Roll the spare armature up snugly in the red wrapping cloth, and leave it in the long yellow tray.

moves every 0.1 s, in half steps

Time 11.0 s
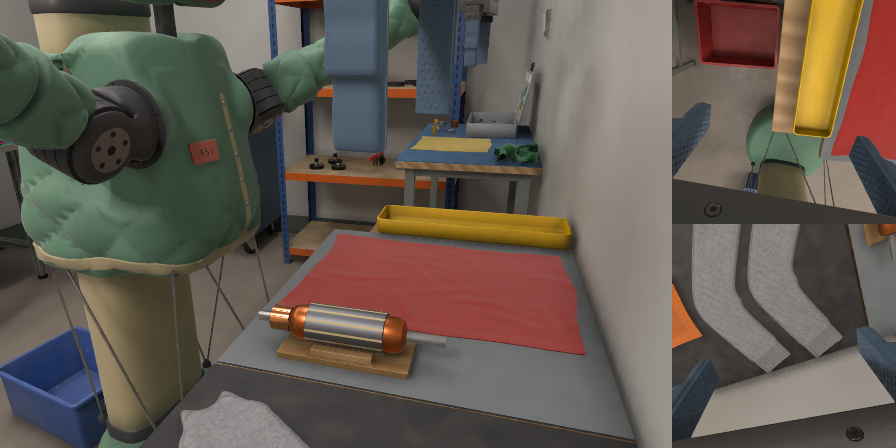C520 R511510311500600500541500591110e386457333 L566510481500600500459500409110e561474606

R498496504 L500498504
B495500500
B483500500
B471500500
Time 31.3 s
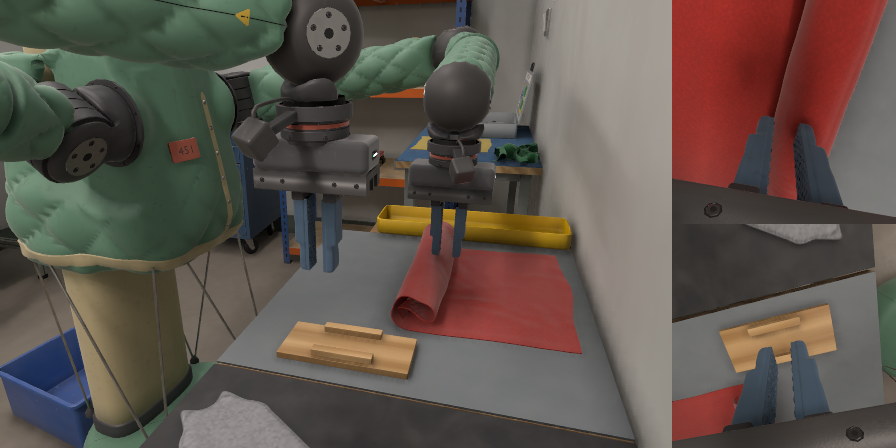C520 R498553361500600500405500532013e378478326 L541572411499600500405499532018e568505534

L546492486
L504470500498500498540
L464464514498500498540
L447474522498500500540
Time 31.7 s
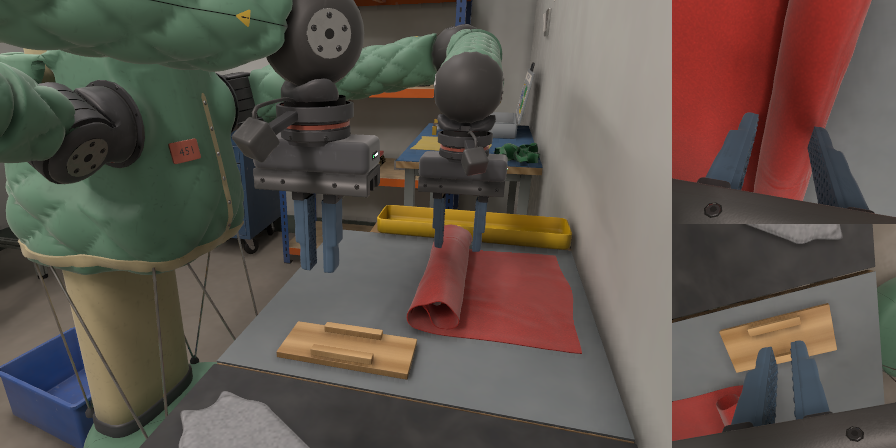C520 R498553361500600500405500532013e377479326 L545569410500600500405500532041e568504534

L460488515500500500537
L485496508
hold
L500498502
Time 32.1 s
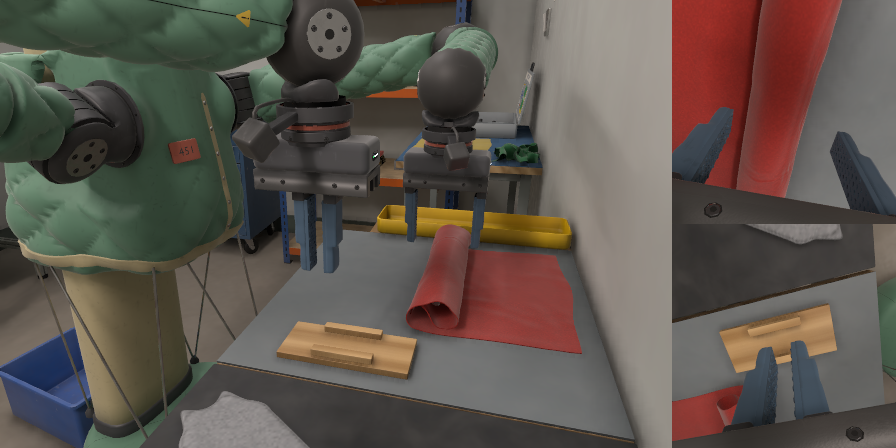C520 R498553361500600500405500532013e378478326 L540568411500600500405500532078e568503534

hold
hold
hold
hold
L500516502500500500496e501514490
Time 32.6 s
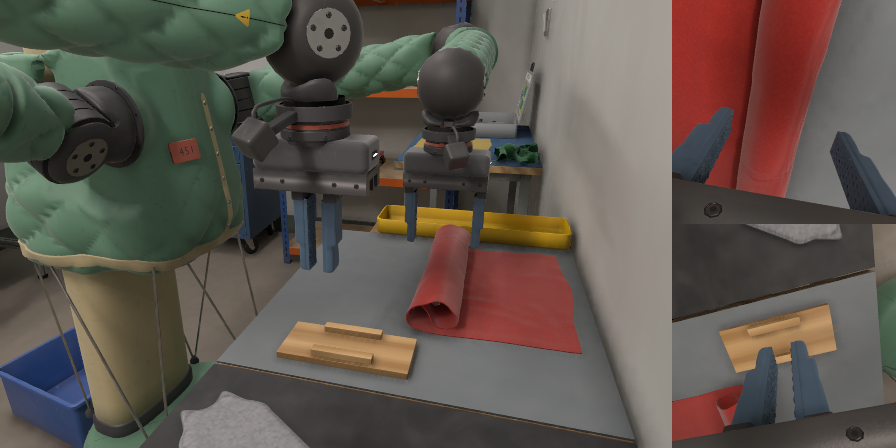C520 R498553361500600500405500532013e378478326 L539567411500600500405500532078e568503534

L500534502e503520492
L502544502e503528488
L502544500e503532488
L502542502e503532488
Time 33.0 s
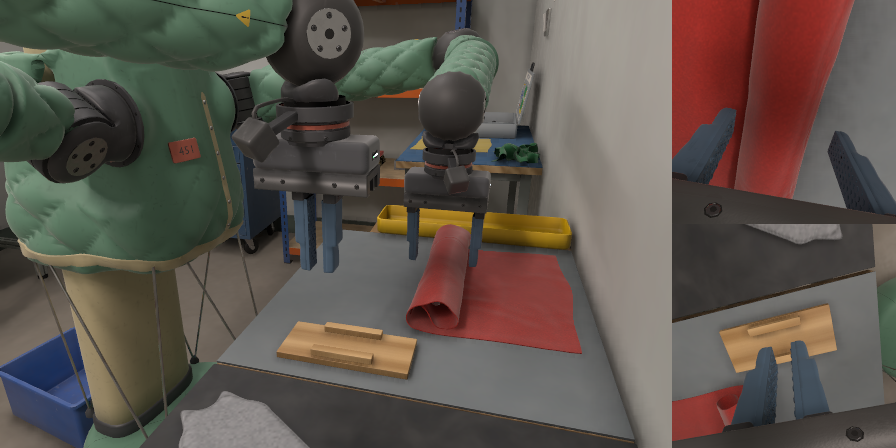C520 R498553361500600500405500532013e378478326 L540576411500600500405500532074e568507534

L500534502e503526492
L500518502
hold
hold
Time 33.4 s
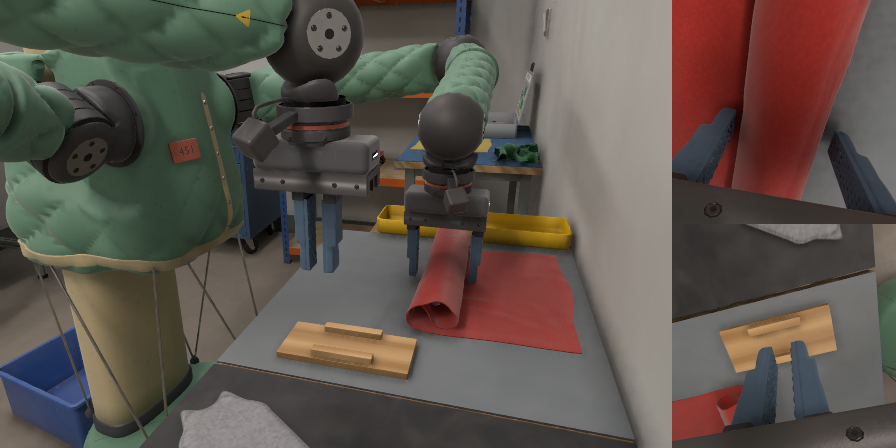C520 R498553361500600500405500532013e378478326 L540581411500600500405500532074e569509533

L498496502500500500460
L500496502500500500460
L500496502498500500460
L500496502498500500460
L498498504500500500490
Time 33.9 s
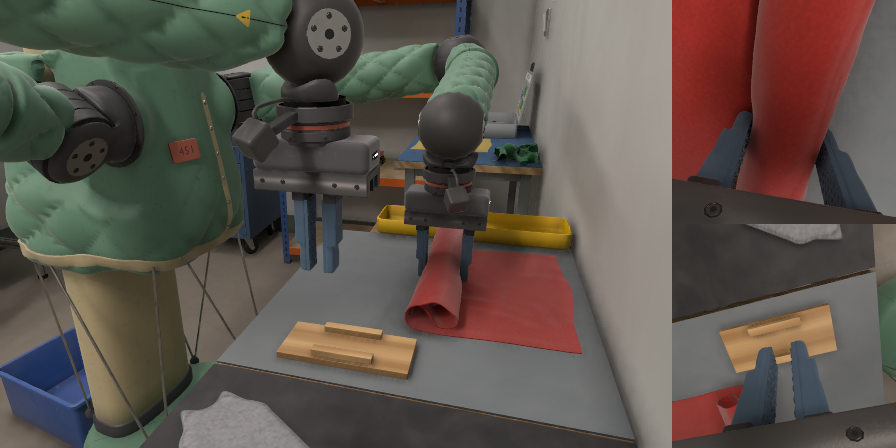C520 R498553361500600500405500532013e378478326 L540581411500600500405500532048e569509534

L498498504500500500490
L496494503500500500490
L485476508
L468458512
L443456521
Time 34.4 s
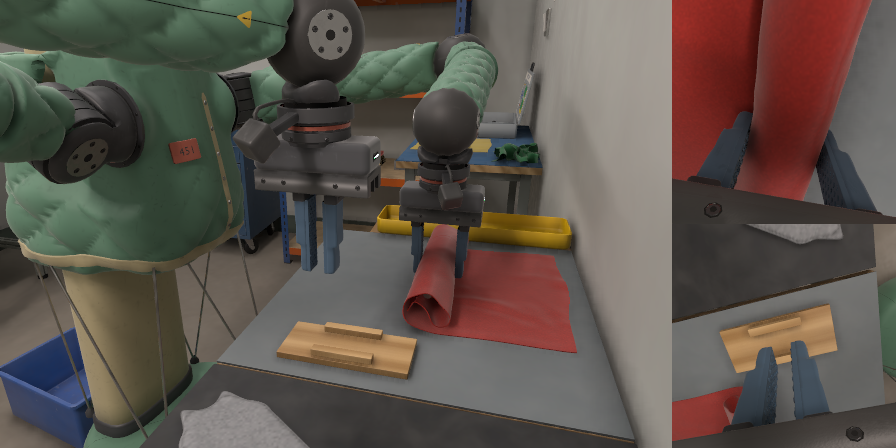C520 R498553361500600500405500532013e377478326 L538579412500600500405500532048e568508534

L420466528e496480498
L407474535e495490489
L407480533e496492487
L420494528e496500483
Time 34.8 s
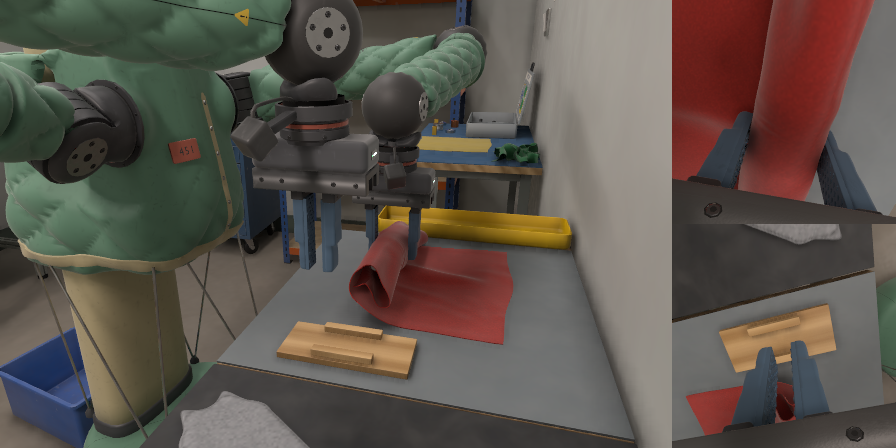C520 R497553361500600500405500532013e377478326 L520575418501600500405501532048e568504534

L434504524e498502486
L445510521e498510484
L453512518e500512486
L468514512e500514486
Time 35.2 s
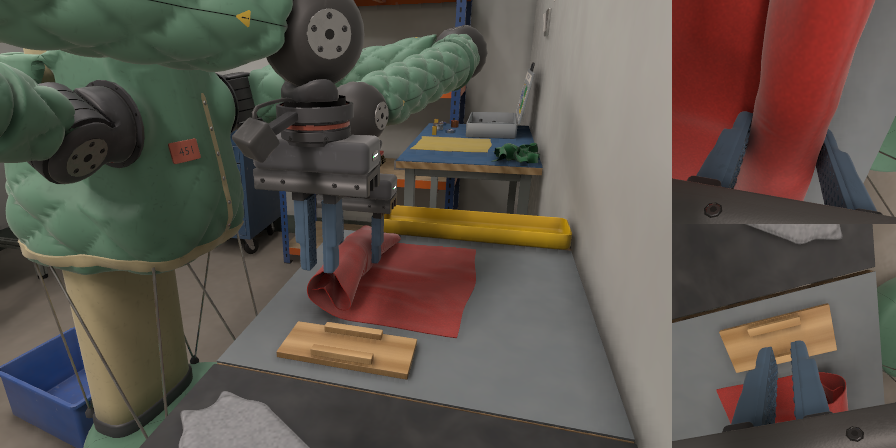C520 R498553361500600500405500532013e378478326 L508578422500600500405501532048e567505532

L483518508500500500518e501514490
Le499512490
hold
L500500502
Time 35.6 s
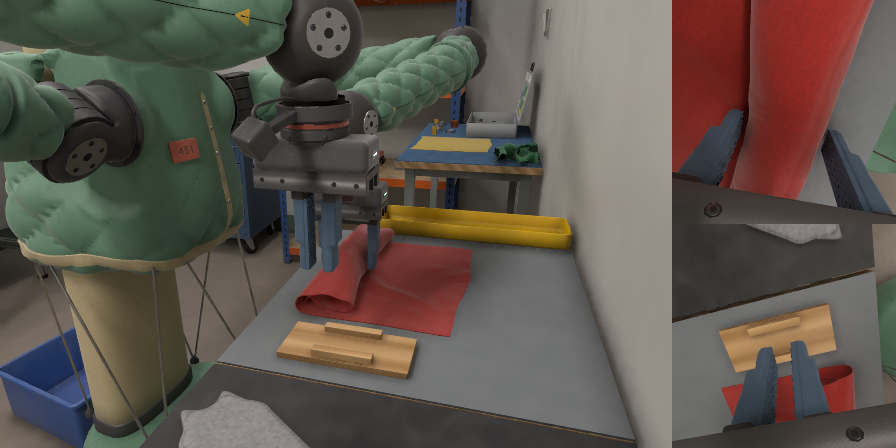C520 R498553361500600500405500532013e378478326 L506581422501600500405501532063e567505531

L500490502
L500470502
L498450504
L500438504
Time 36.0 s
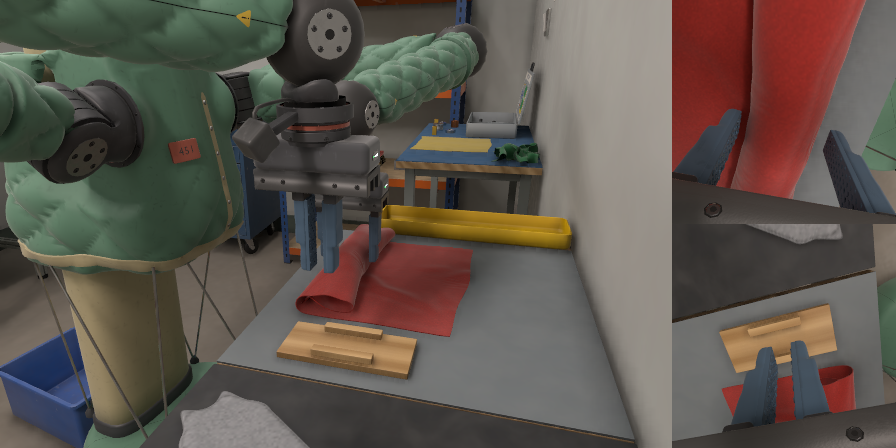C520 R498553361500600500405500532013e378478326 L506576422500600500405500532066e567503531

L496440503500500500460e494472501
L481460508500500500460
L464484514500500500460
L456498517500500502468
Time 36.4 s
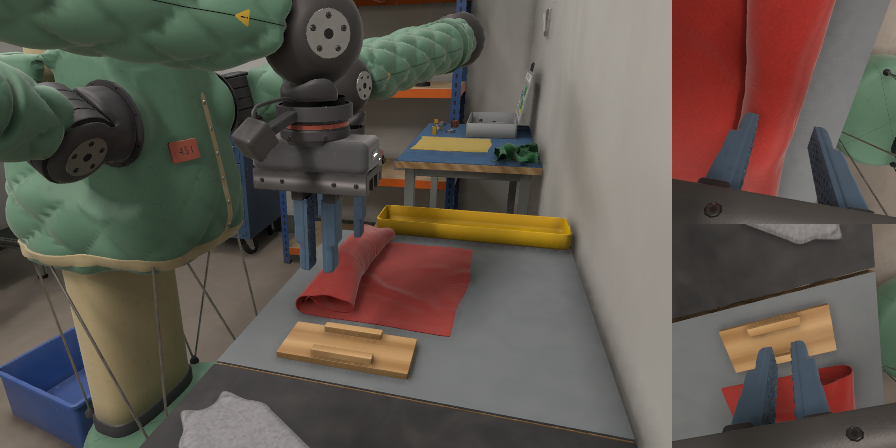C520 R498553361500600500405500532013e378478326 L504568423501600500405501532041e566498532

L456498517
L470498512500500500500
hold
hold
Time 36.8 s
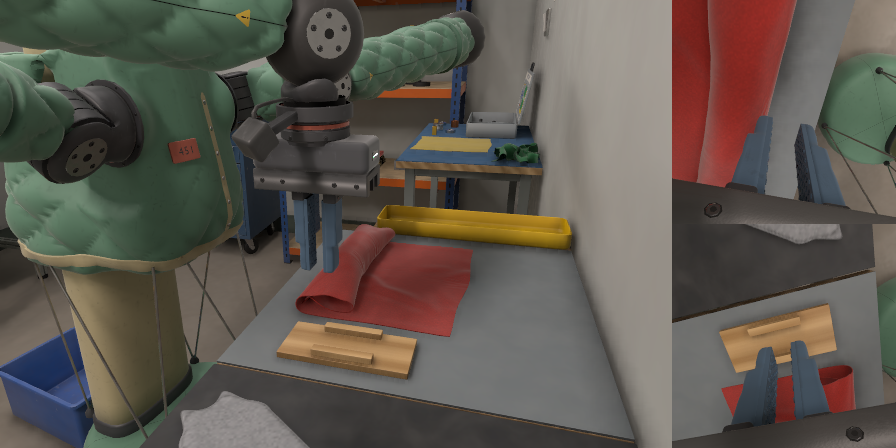C520 R498553361500600500405500532013e378478326 L497568426500600500405500532020e565497530

hold
hold
hold
L502512500
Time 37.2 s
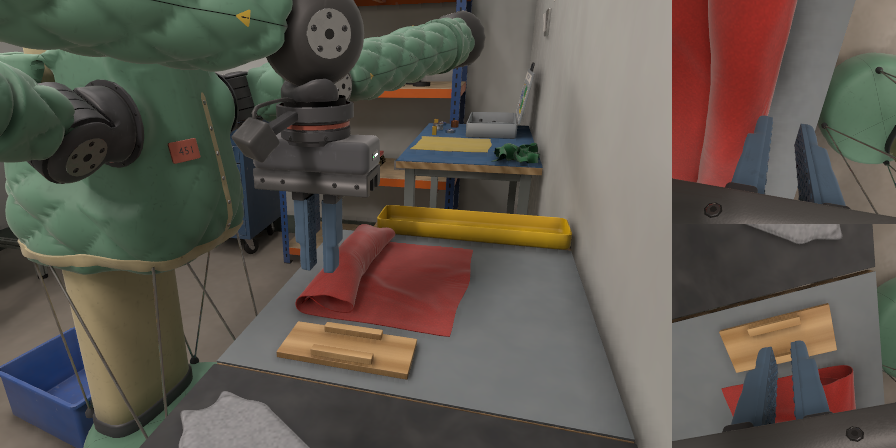C520 R498553361500600500405500532013e378478326 L497568426500600500405500532020e565498530

L508524499
L525520493
L546506488e505510509
L569498480
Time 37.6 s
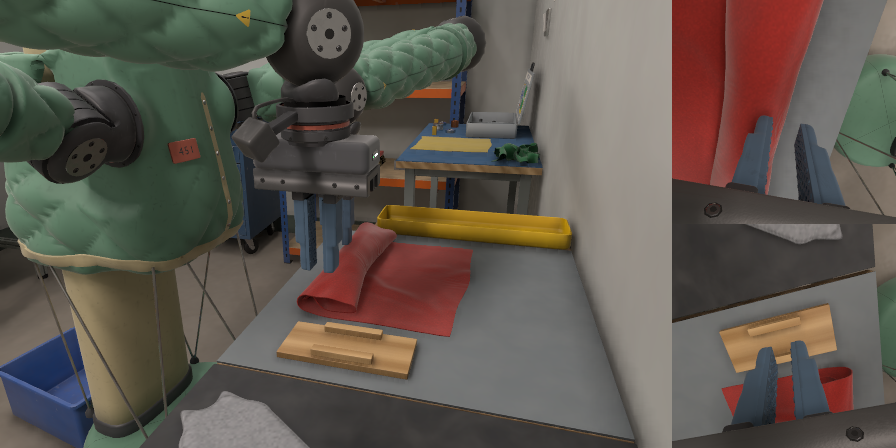C520 R498553361500600500405500532013e378478326 L503571423500600500405500532020e566500531

L584500474
L594502472
L595502470e505520505
L595504470e504518500
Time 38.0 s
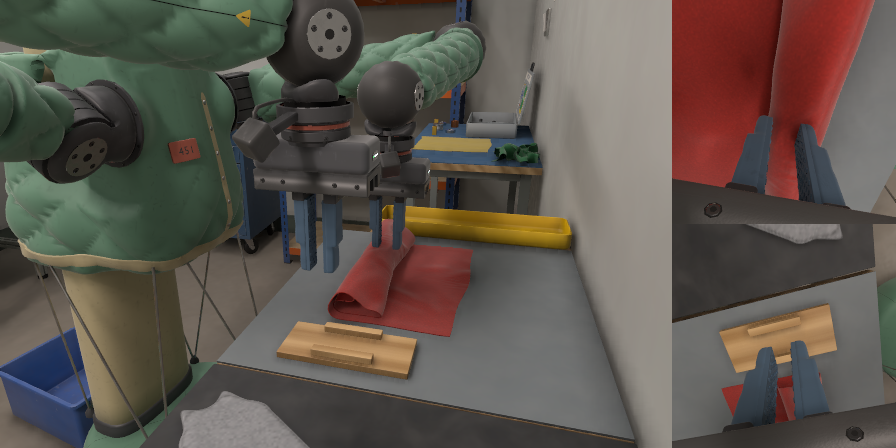C520 R498553361500600500405500532013e378478326 L523571417500600500405500532020e567502534

L580508474e503518494
L544494487
L502474502
L460466515
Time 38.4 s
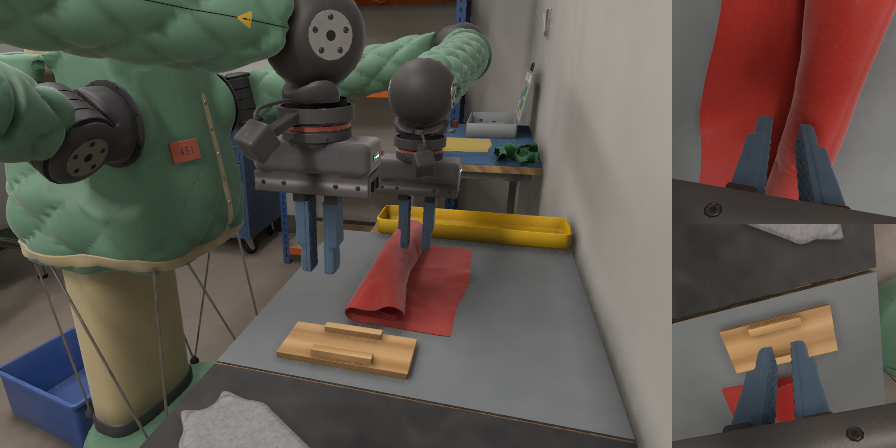C520 R498553361500600500405500532013e378478326 L530570414500600500405499532020e568503535

L433476524
L420492528e496492487
L426500527e496496485
L453500518e499500492
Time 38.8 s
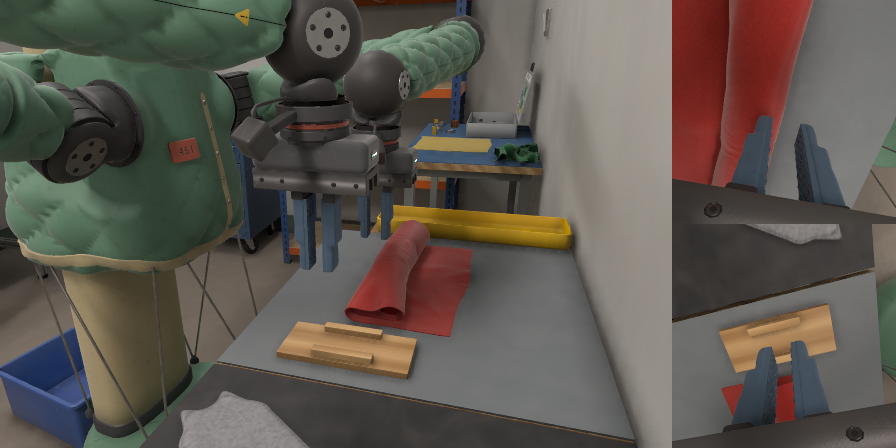C520 R497553361500600500405500532013e378478326 L515568420500600500405500532020e567499534

hold
L498496504
hold
L498500502
L498512502
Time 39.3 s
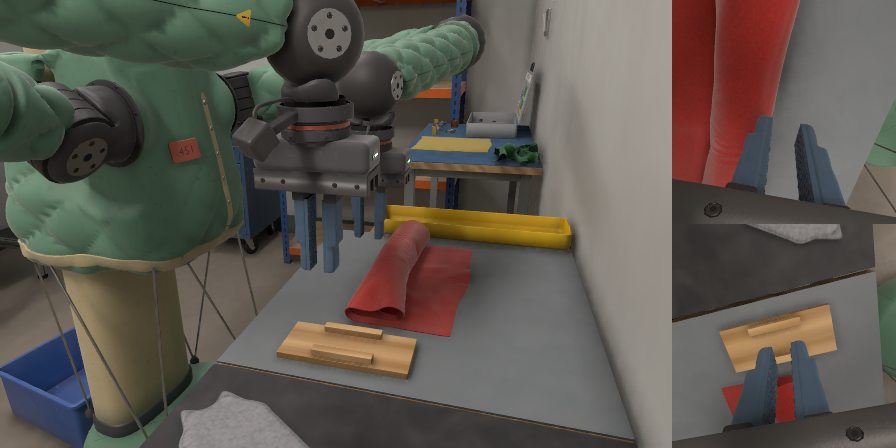C520 R498553361500600500405500532013e378478326 L514568420500600500405500532020e567499534

L502524502
L521520497
L544506487
L567496478e502512498
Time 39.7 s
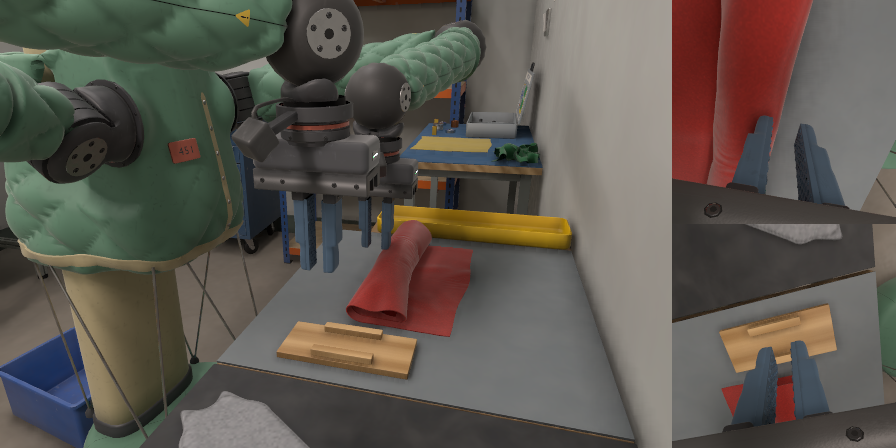C520 R498553361500600500405500532013e378478326 L518571419500600500405500532020e567502534

L584500472e502516496
L595502470e503520494
L597502470e503524490
L594504472e502522486
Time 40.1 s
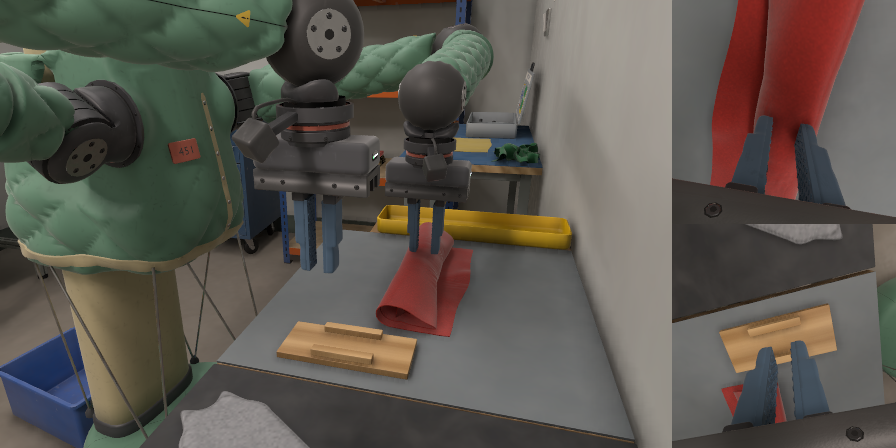C520 R498553361500600500405500532013e378478326 L536571412500600500405500532020e568504534

L582506474e500522482
L546492486e498510484
L504474500e497494492
L460466515e498488500
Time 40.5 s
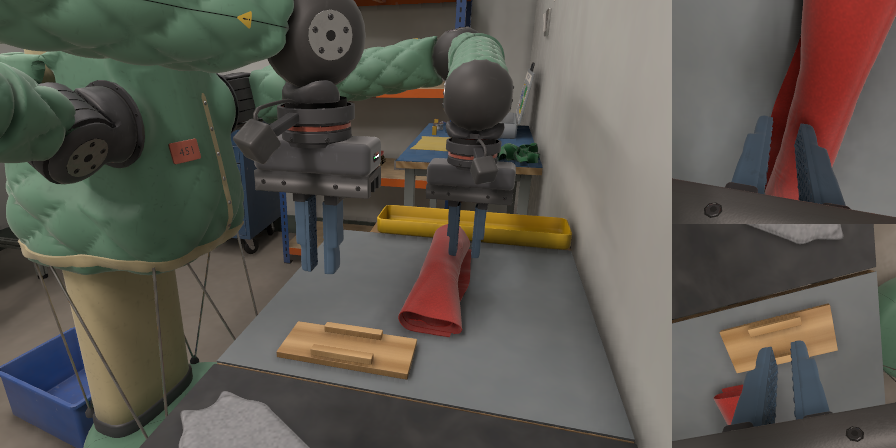C520 R498553361500600500405500532013e378479326 L547571409499600500405499532020e568504533

L432476526e498490500
L422490530e498496498
L426498527e499498496
L451502518
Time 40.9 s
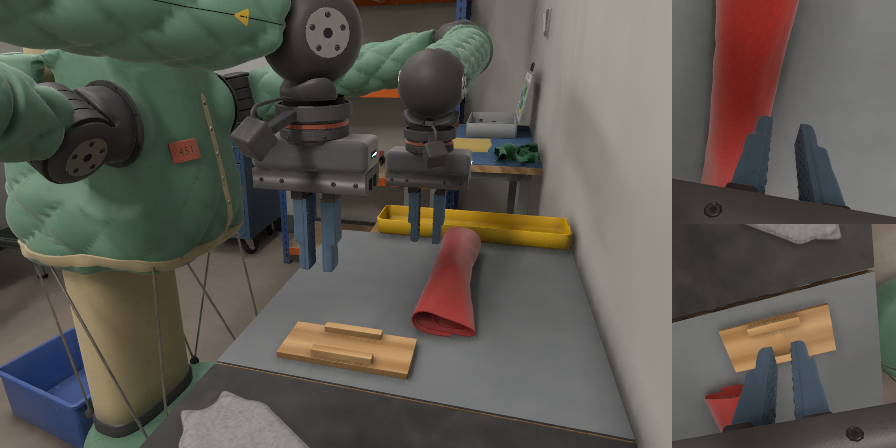C520 R497553361500600500405500532013e378479326 L532568414500600500405501532020e567501535

hold
hold
hold
L510498499
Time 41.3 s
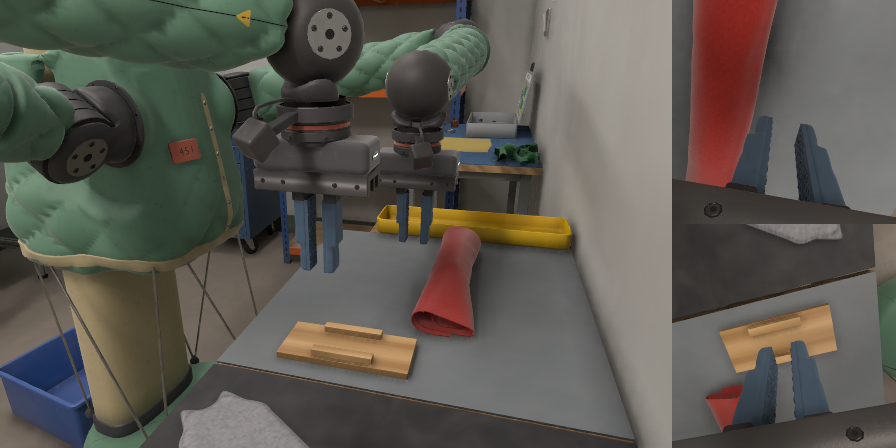C520 R498553361500600500405500532013e378478326 L530568415500600500405500532020e567501535

L521502495
L521512495
L517522496
L527516493
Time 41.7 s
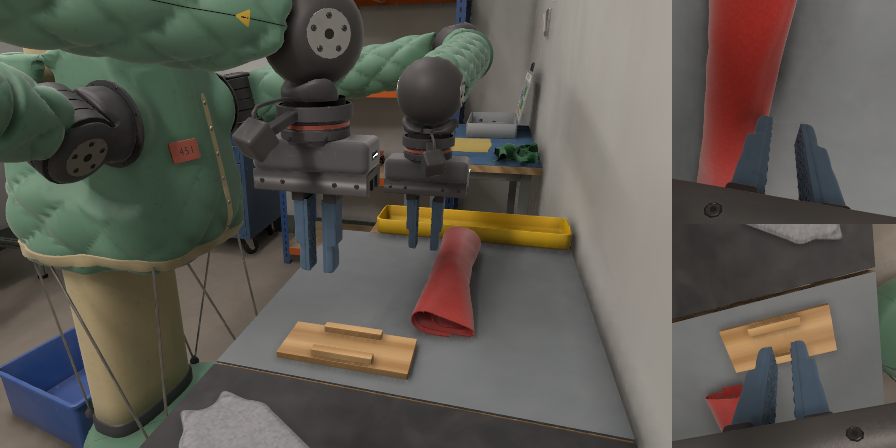C520 R498553361500600500405500532013e378478326 L534571413500600500405500532020e568504535

L546504488
L567496478e500512486
L582500474e499514480
L595502470e497516473
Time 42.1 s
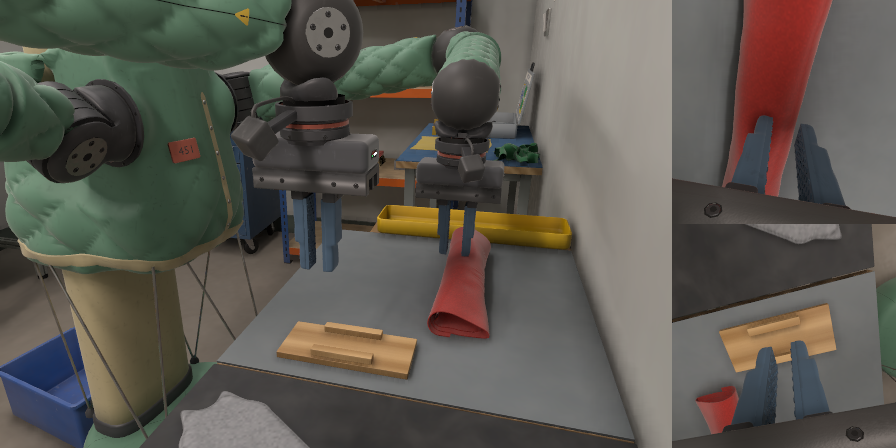C520 R497553361500600500405500532013e378478326 L546571409500600500405500532020e568505533

L597502470e498522471
L588504471e498524471
L578506475e498524471
Re510506497 L544492487e497510477
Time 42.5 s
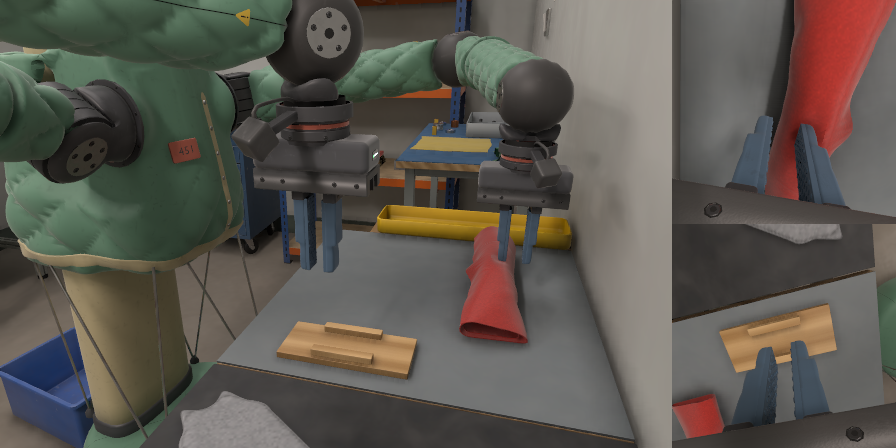C520 R498553361500600500405500532013e378478326 L565571403499600500405499532020e567508529

L502474500500500498540e496496487
L466468514498500498540e498488500
L449476520498500498540
L462488517500500500535
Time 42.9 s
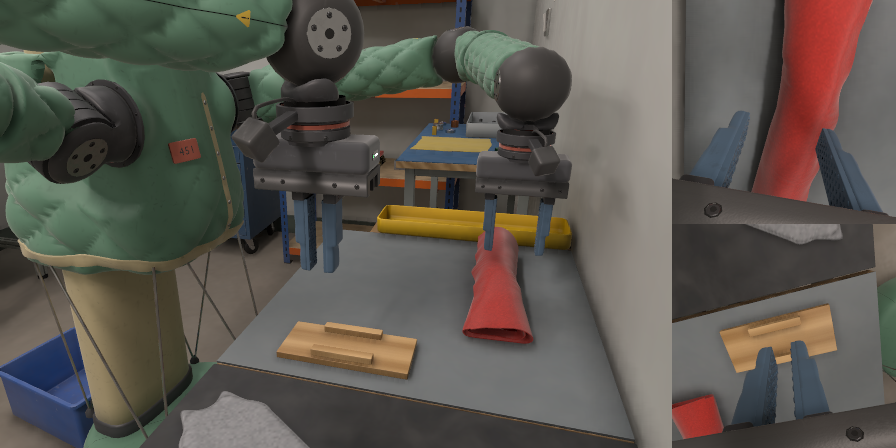C520 R498553361500600500405500532013e377479326 L561567404500600500405500532061e567505531

hold
hold
hold
L498496502
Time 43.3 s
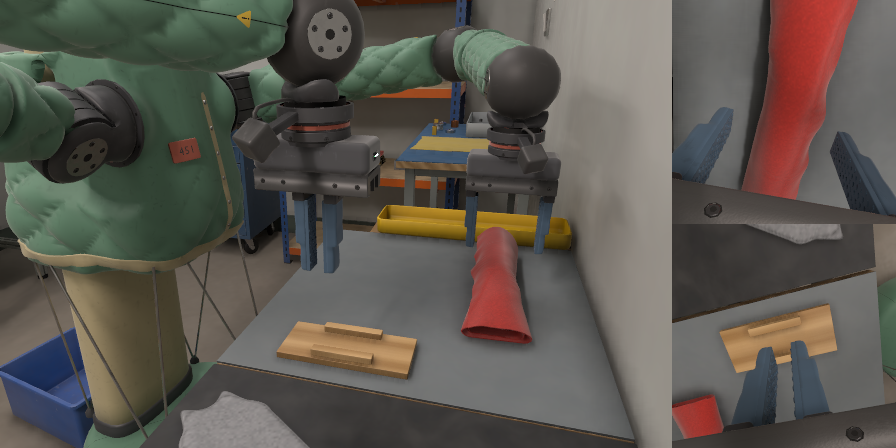C520 R498553361500600500405500532013e378479326 L559567405500600500405500532078e567505531

hold
hold
hold
hold
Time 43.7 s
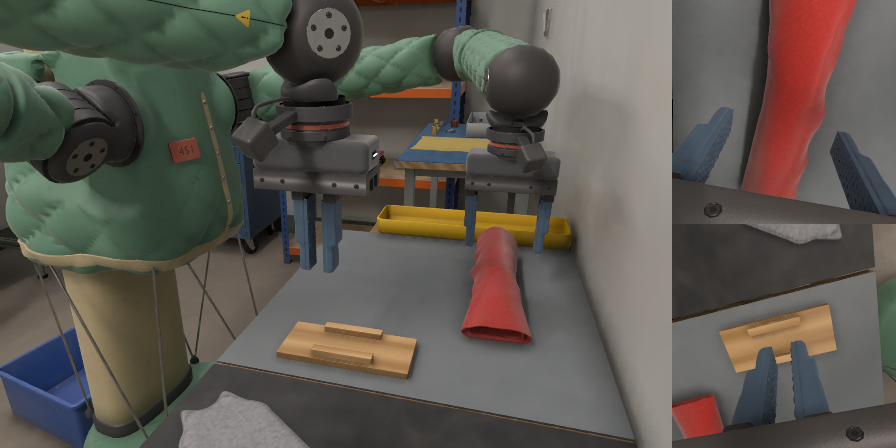C520 R498553361500600500405500532013e377479326 L559567405500600500405500532078e567505531

L489512505500500500496
L481528508
L485544508
L495548505e503532490
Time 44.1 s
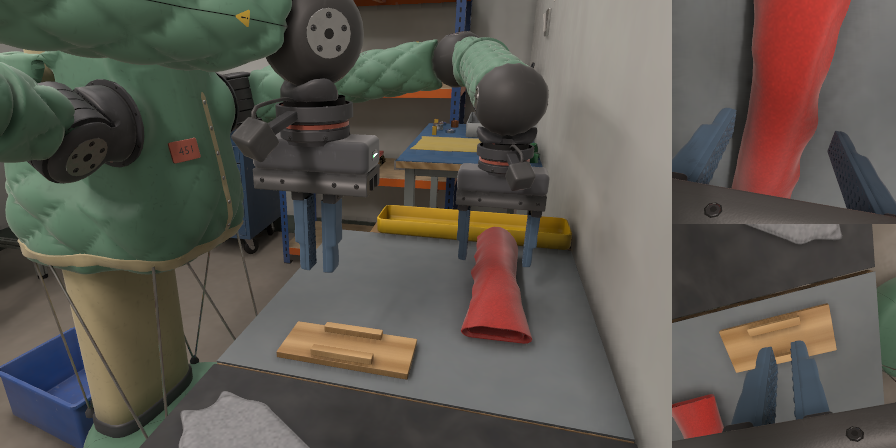C520 R498553361500600500405500532013e378479326 L556574405500600500405500532074e568507531

L500546504e501528488
L500538502
L498520502
L498506502
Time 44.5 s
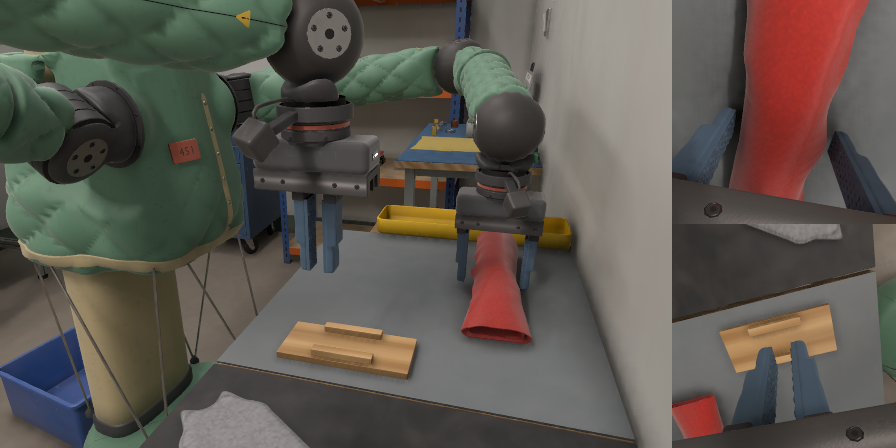C520 R498553361500600500405500532013e377479326 L557581405500600500405500532074e568511531

hold
L500498504498500500460
L500498504498500500460
L500496502500500500460
L498496502500500500490
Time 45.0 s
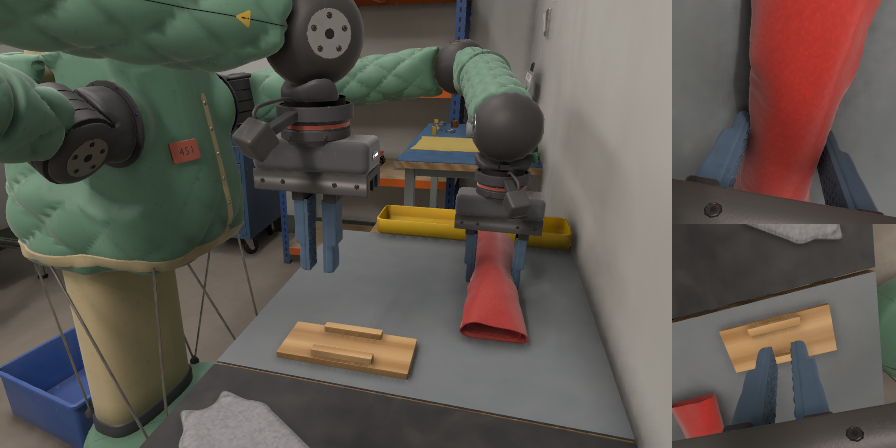C520 R498553361500600500405500532013e377479326 L557581406500600500405500532049e568511531

L498492502500500500490
L496470503500500500490
L493446505
L492432515500496500500
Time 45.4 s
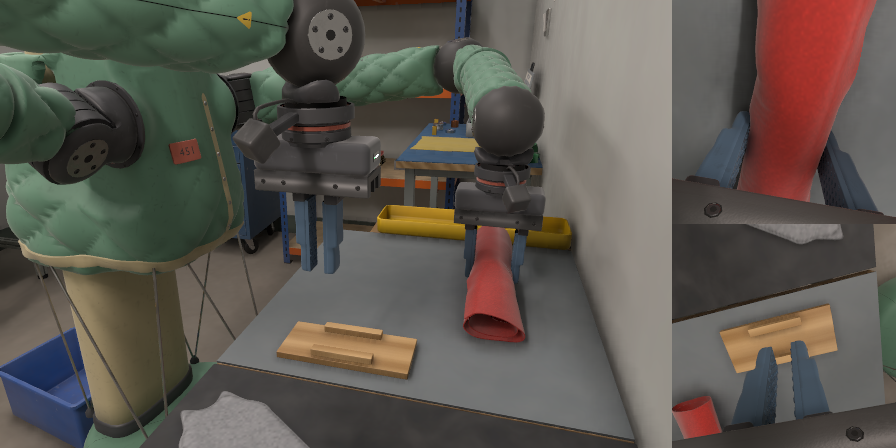C520 R498553361500600500405500532013e377479326 L556579406500600500405500532049e568510532

L491428525500488500500e498472514
L492442535500476500500e499474520
L493458541500466500500e501478526
L494474550500462500500e504488535
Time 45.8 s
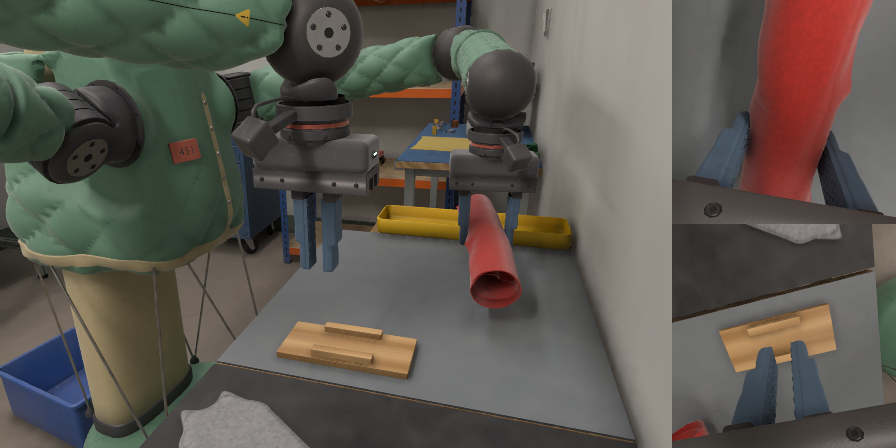C520 R497553361500600500405500532013e377479326 L555568412500600500402500517049e568504538

L493474554500460500500e503488537
L495476556500460500500e503490539
L495476554500460500500e501488536
L499478554500460500500e501490538
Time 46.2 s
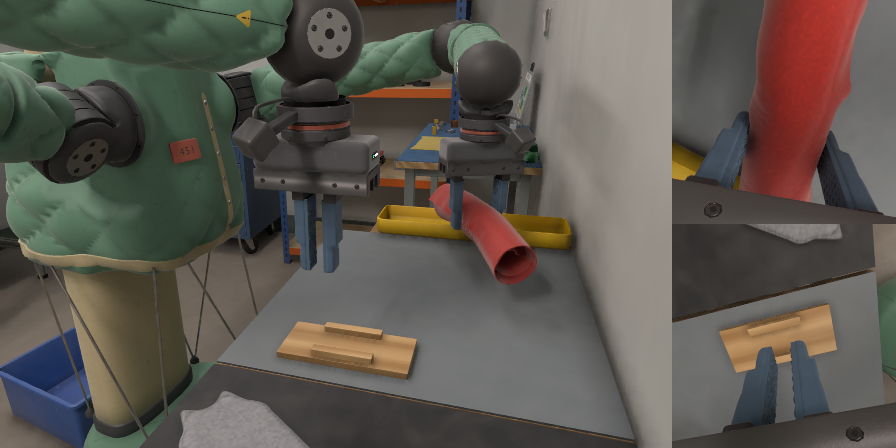C520 R498553361500600500405500532013e377479326 L554565423500600499401500489049e569500548

L499480554502460500500e501490540
L503484555502460500500e501496538
L506484551500460500500e499494536
L508486549500460500500e499494538
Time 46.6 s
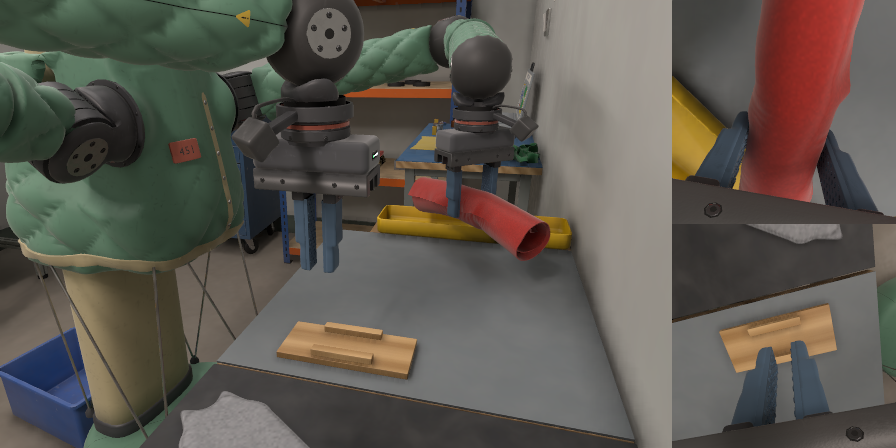C520 R498553361500600500405500532013e377479326 L554564432500600500406500465049e569498559

L510488548500460500500e499496536
L510492548500460502500e499500536
L512494548500460502500e497498536
L514494550502460500500e497500536
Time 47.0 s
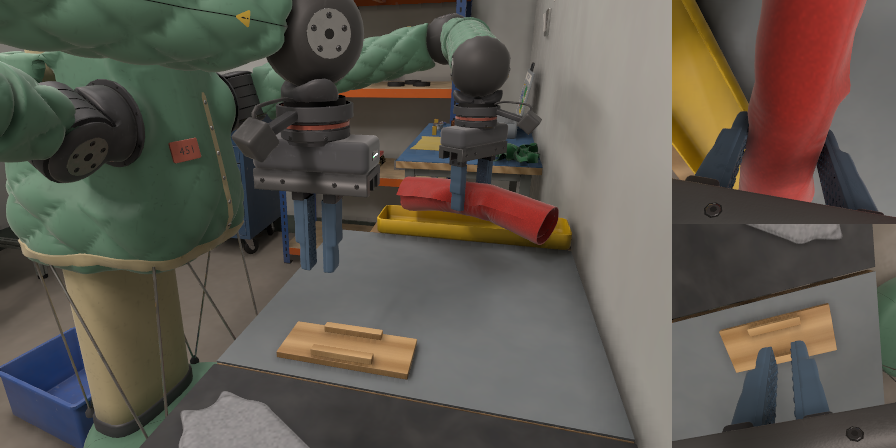C520 R498553361500600500405500532013e377479326 L557564442500600499422499437050e568496568

L514492548502460500500e497500536
L516492546500462500500e498502534
L516494548500462500500e497504538
L514494548500460500500e496502536
